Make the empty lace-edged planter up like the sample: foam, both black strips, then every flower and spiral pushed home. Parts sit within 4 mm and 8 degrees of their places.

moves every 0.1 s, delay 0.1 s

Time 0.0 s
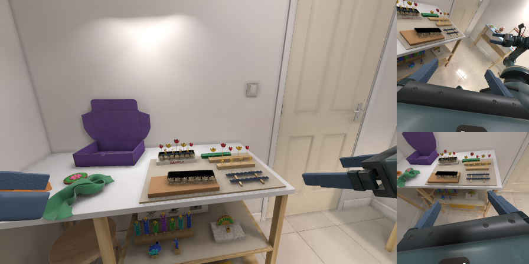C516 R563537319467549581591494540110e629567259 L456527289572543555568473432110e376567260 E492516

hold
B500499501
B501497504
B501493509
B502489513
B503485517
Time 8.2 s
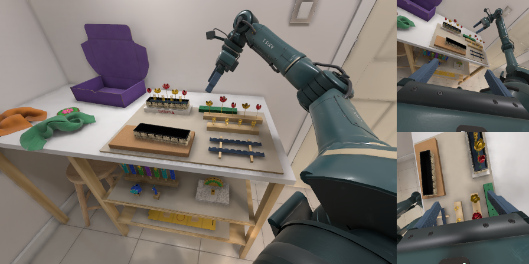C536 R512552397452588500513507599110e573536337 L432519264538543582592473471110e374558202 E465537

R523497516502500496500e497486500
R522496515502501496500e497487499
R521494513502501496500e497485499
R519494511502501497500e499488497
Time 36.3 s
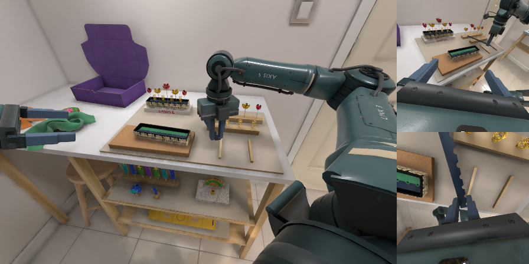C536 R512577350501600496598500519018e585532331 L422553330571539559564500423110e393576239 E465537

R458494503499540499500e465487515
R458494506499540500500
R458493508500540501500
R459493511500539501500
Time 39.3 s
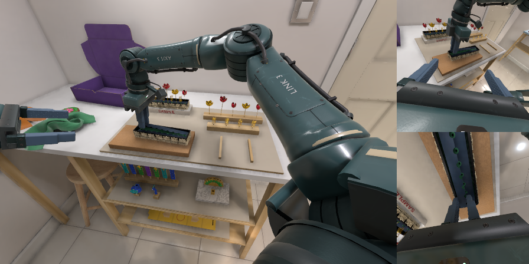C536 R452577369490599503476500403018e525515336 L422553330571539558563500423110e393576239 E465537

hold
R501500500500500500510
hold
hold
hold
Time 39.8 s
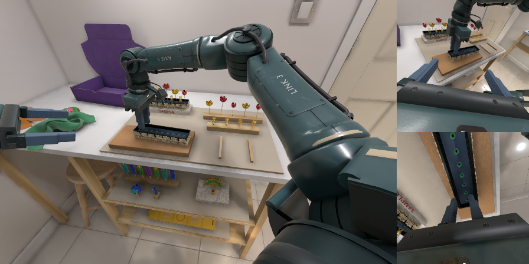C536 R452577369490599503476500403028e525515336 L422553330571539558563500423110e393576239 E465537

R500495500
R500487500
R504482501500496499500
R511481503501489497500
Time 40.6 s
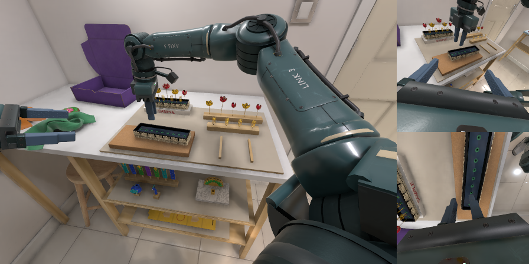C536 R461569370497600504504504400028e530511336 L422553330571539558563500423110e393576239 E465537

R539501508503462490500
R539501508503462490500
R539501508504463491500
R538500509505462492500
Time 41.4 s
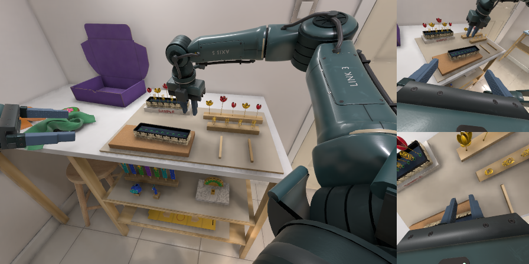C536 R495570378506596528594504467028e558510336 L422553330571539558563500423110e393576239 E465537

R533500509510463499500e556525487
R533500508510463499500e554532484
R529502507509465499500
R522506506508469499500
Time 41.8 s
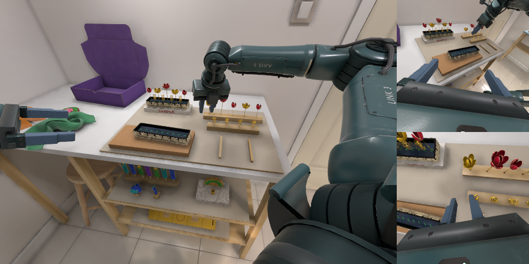C536 R508570381490591540599504515028e582520330 L422553330571539558563500423110e393576239 E465537

R516514504506478500500
R511524502503490500500
R506526501
R502522500
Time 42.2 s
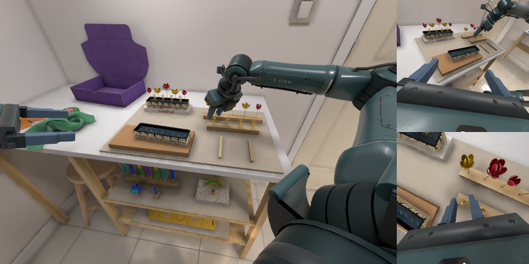C536 R516577383478588543589500546028e594530324 L422553330571539558563500423110e393576239 E465537

R500514499500500500500
hold
R500501500
hold
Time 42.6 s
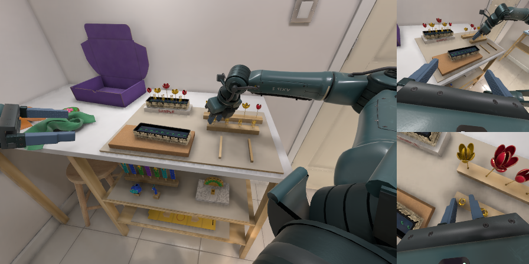C536 R516582383478588543589500546028e594531324 L422553330571539558563500423110e393576239 E465537

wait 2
R499500500500500500491
R499500499
R499500499
hold
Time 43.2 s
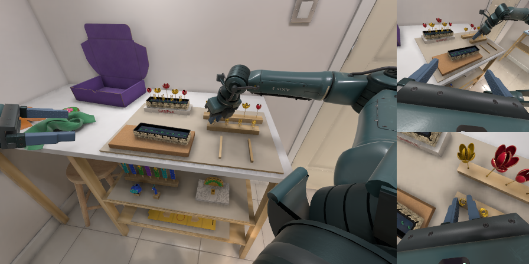C536 R516582382478588543589500546019e594531324 L422553330571539558563500423110e393576239 E465537

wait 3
R500500500500500500497
hold
hold
R500500500500500500497
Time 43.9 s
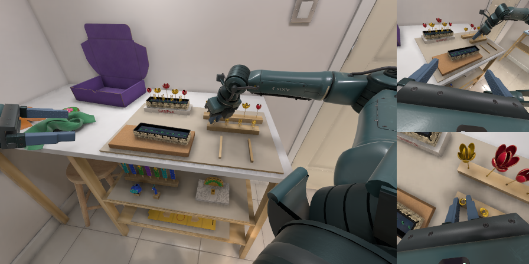C536 R516582382478588543589500546016e594531324 L422553330571539558563500423110e393576239 E465537

hold
R500500500500500500497
hold
hold
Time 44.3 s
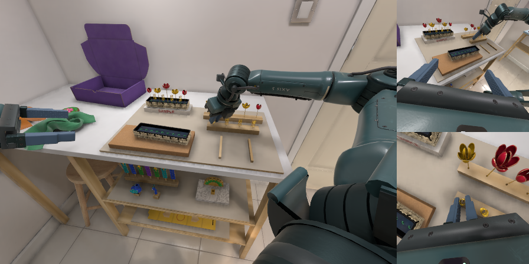C536 R516582382478588543589500546013e594531324 L422553330571539558563500423110e393576239 E465537

R500496500
R500488500
R498479500
R496473500
R488474498
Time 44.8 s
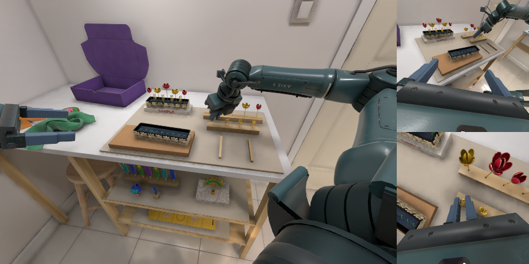C536 R516579382478588543589500546013e594530324 L422553330571539558563500423110e393576239 E465537

R476479494500501500500
R463486490
R451491487500502499500e462476519
R445495486500502500500e454474519
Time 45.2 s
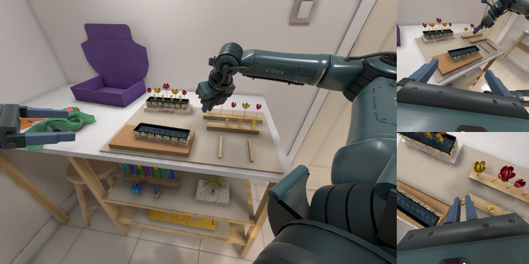C536 R506568380478588543589500545013e587525328 L422553331571539558563500423110e393576239 E465537

R444497485500502500500e451476516
R443497484500502500500e449479513
R442496485500502500500
R445496486500502501500
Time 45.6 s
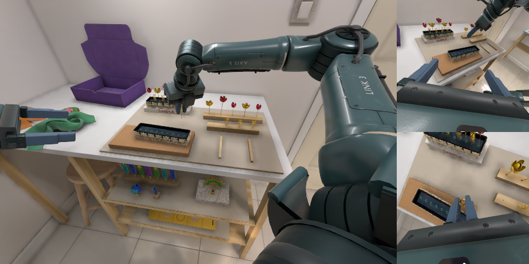C536 R482566374480588544591499542013e566514335 L423553330571539558563500423110e393576239 E465537

R446496486500502501500
R454500487
R465506490500501500500
R480512495
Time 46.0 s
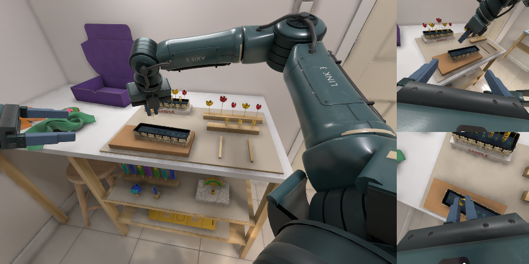C536 R460565368481588544592500540013e544511337 L423553331571539559563500423110e393576239 E465537

R492514498
R498512500e497501500
hold
hold
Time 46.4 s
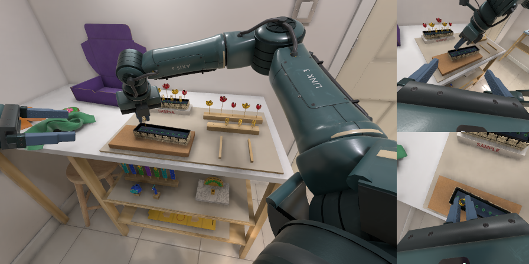C536 R454570367482588544592500539013e538512338 L422553330571539558563500423110e393576239 E465537

hold
hold
hold
R500503499
R500506498
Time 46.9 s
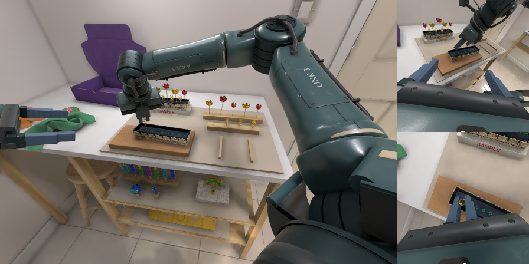C536 R454570367481588544592500539013e538511337 L422553330571539558563500423110e393576239 E465537

R500508499
R500507500
R500507500
R500508500
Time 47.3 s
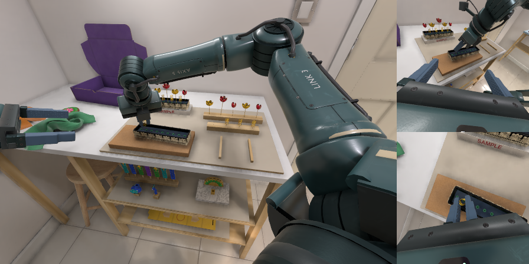C536 R454573367481588544592500539013e538512338 L422553330571539558563500423110e393576239 E465537

R500509500
R500508499
R500505499
hold
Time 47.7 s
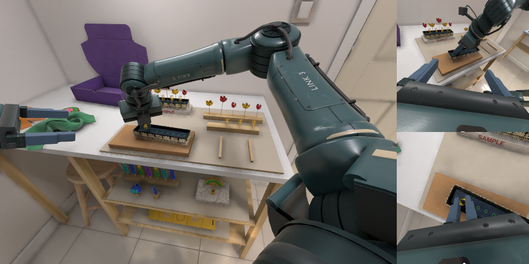C536 R454576366481588545592500539013e537514338 L422553330571539558563500423110e393576239 E465537

R500501500
R500500500
hold
hold
R500500500500500500512
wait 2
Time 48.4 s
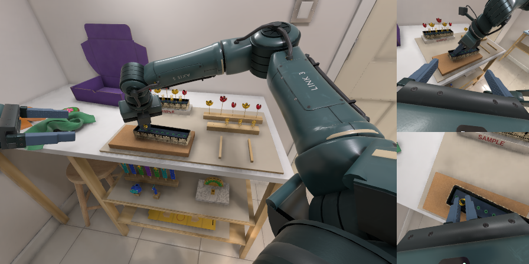C536 R454576366481588544592500539016e537514338 L422553330571539558563500423110e393576239 E465537

hold
R500495501
R500487501
R502476501
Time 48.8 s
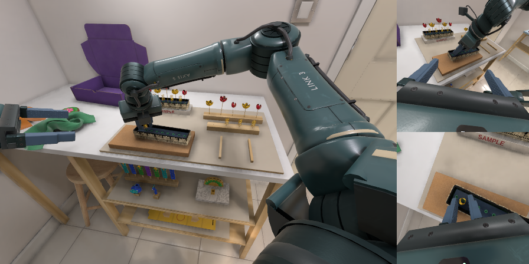C536 R454576366481588544592500539025e537514338 L422553330571539558563500423110e393576239 E465537

R506468501
R517471504
R533482507
R548494510
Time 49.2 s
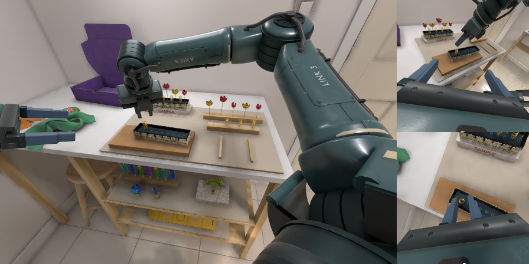C536 R457564367481588545592500539025e542510337 L423553331571539559563500423110e393576239 E465537

R557502511499500500500e555506496
R560506512
R560507512
R561507512
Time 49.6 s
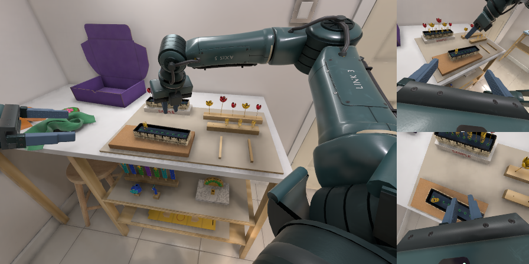C536 R477564371481588544592500539025e564513335 L422553330571539558563500423110e393576239 E465537

R560506512500500499500
R560507512
R560507512
R556509511499500499500
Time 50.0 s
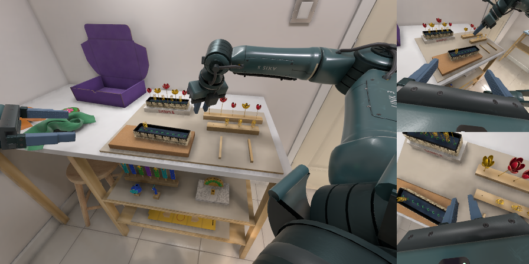C536 R506567376481588544592500539025e587524328 L422553330571539558563500423110e393576239 E465537

R547512510
R534518508
R520526504
R508527501
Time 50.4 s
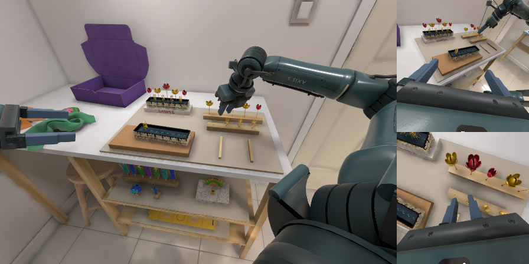C536 R526573380482589543592500540025e600535319 L422553330571539558563500423110e393576239 E465537

R503523500
R500514499
R499506499
R499501500
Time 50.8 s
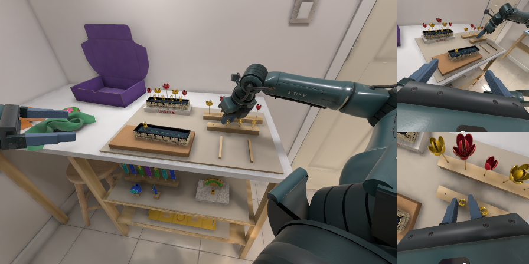C536 R528582381482589543592500539025e602537317 L422553330571539558563500423110e393576239 E465537

hold
hold
hold
R500500500500500500497
hold
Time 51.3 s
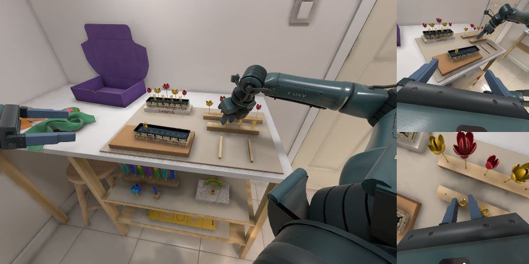C536 R528582381482589543592500539025e601537317 L422553330571539558563500423110e393576239 E465537

R500500500500500500497
hold
R500500500500500500497
hold
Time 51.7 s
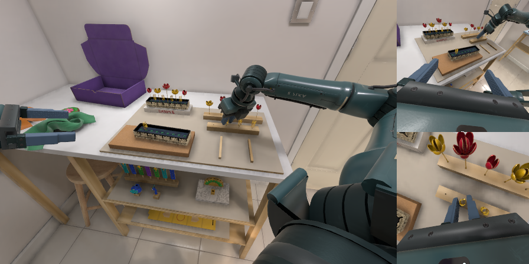C536 R528582381482589543592500539016e601537317 L422553330571539558563500423110e393576239 E465537

R500500500500500500497
hold
R500500500500500500497
hold
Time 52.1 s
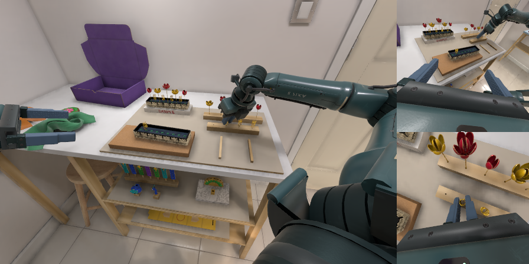C536 R528582381482589543592500539013e602537317 L422553330571539558563500423110e393576239 E465537

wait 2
R501495500
R501487500
R499478500
R496472500
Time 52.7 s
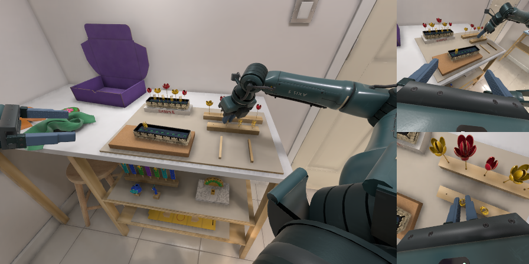C536 R528580380482589543592500539013e602537317 L422553330571539558563500423110e393576239 E465537

R486474497
R474480493500501500500e484480513
R460487489500502500500e476472518
R450492487500502500500
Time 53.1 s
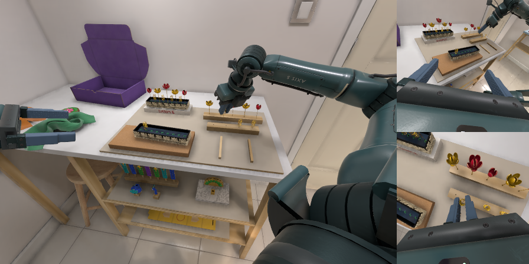C536 R524570380482588543592500539013e598532321 L422553330571539558563500423110e393576239 E465537

R444496485500502500500
R442497484500502500500
R442497484
R442496485500502500500e446476516
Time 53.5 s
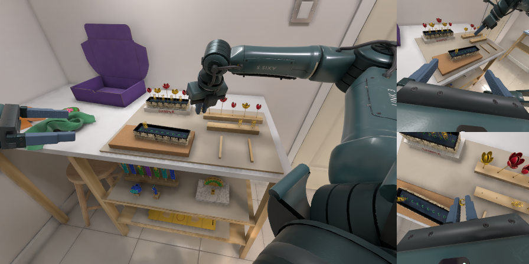C536 R500567373484588544593499536012e581520330 L423553331571539559563500423110e393576239 E465537

R443496485e445477511
R444496484500502501500
R451500486
R464507490
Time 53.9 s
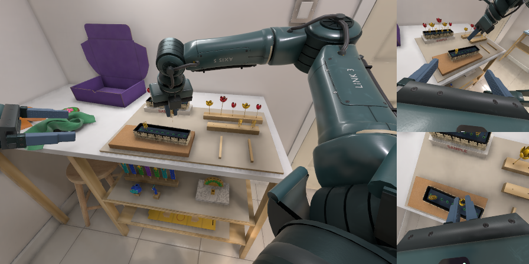C536 R475565367485588544594499533012e557511336 L423553331571539559564500423110e393576239 E465537

R478512495500500500500
R491514498
R498512499
R501507500
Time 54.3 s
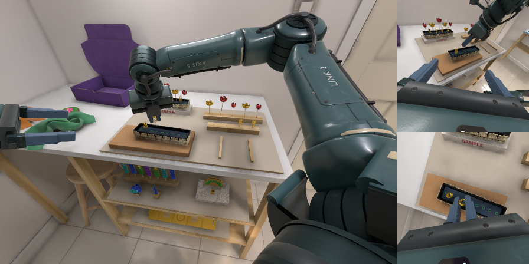C536 R464569364485588544595499533012e546511337 L423553330571539558563500423110e393576239 E465537

hold
hold
hold
hold
R499502500
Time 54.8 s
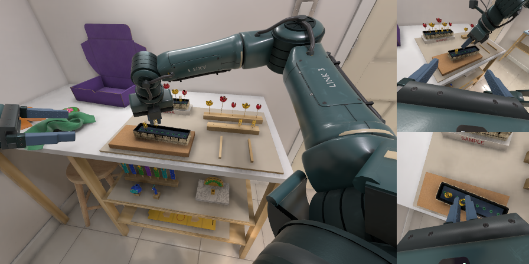C536 R464571364485588544595500533012e546512338 L422553330571539558563500423110e393576239 E465537

R499505500
R499507500
R499507499
R500507499
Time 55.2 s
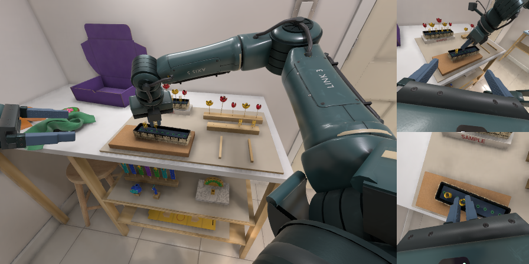C536 R464572364485588544595500533012e546512338 L422553330571539558563500423110e393576239 E465537

R500508500
R501508501
R500507500
R500504500
